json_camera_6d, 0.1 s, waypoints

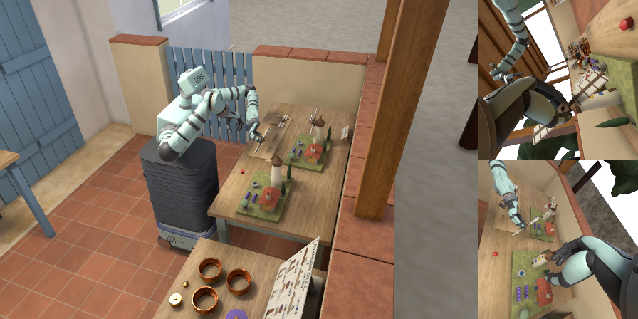R -22 -140 1559, 5 80 60, 90 -29 31, 23, tips 12 21 105, 20 57 105, 6 57 105. L 123 -108 1872, 64 67 -38, 65 -20 73, 17, tips 13 -24 104, 20 -53 106, 5 -54 105. Base. Camera 1231, -4 -80 -60
{"right": {"position": [-0.022, -0.140, 1.559], "rotation": [-0.425, -0.531, 0.733, 0.904, -0.290, 0.314], "gripper": 0.023, "thumb": [0.012, 0.021, 0.105], "index": [0.020, 0.057, 0.105], "middle": [0.006, 0.057, 0.105]}, "left": {"position": [0.123, -0.108, 1.872], "rotation": [-0.411, 0.718, 0.562, 0.650, -0.200, 0.733], "gripper": 0.017, "thumb": [0.013, -0.024, 0.104], "index": [0.020, -0.053, 0.106], "middle": [0.005, -0.054, 0.105]}, "base": [0.000, 0.000, 0.000]}

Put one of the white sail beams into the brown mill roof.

{"right": {"position": [-0.022, -0.140, 1.559], "rotation": [-0.426, -0.533, 0.731, 0.904, -0.286, 0.318], "gripper": 0.023, "thumb": [0.012, 0.021, 0.105], "index": [0.020, 0.057, 0.105], "middle": [0.006, 0.057, 0.105]}, "left": {"position": [0.116, -0.087, 1.845], "rotation": [-0.393, 0.838, 0.378, 0.548, -0.116, 0.828], "gripper": 0.003, "thumb": [0.014, -0.036, 0.101], "index": [0.019, -0.046, 0.104], "middle": [0.005, -0.049, 0.103]}, "base": [0.000, 0.000, 0.000]}
